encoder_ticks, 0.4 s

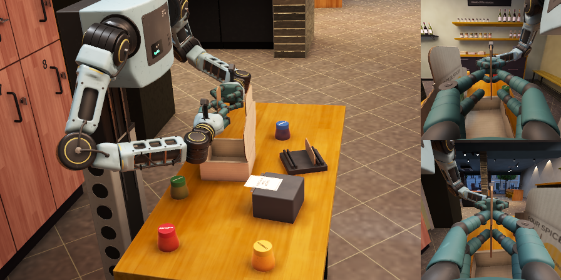R joints -16 41 -26 118 126 -53 -11, 282 -14 200, 0 100 7, 100 0 0, 0, tips 19 -5 131, 19 8 131, -19 7 131, -19 -6 130. L joints -19 45 -21 117 133 -57 -15, 283 50 197, 0 -100 7, -100 0 0, 22, tips 19 19 131, 19 -19 131, -19 -19 131, -19 19 131. Torso joints 790. Base. Camera 698 -1372 791, -28 85 -44, 96 28 -8
1867,2514,1751,3396,3487,1440,1919,0,19,-5,131,19,8,131,-19,7,131,-19,-6,130,1834,2563,1805,3383,3557,1396,1875,22,19,19,131,19,-19,131,-19,-19,131,-19,19,131,790,0,0,2048

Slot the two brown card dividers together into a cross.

1868,2513,1750,3395,3487,1440,1920,0,19,8,124,19,-14,119,-19,-14,119,-19,14,119,1843,2558,1792,3384,3548,1405,1887,21,19,19,131,19,-18,131,-19,-18,131,-19,18,131,790,0,0,2048
